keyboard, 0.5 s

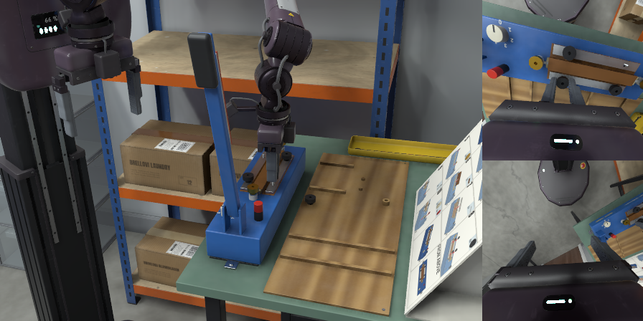R -232 352 843, 0 100 0, 72 0 69, 110. L 49 579 1056, -1 100 0, 19 0 98, 24. Base. Camera 676, -1 46 89, 100 3 0

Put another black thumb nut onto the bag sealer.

L> f8 x11
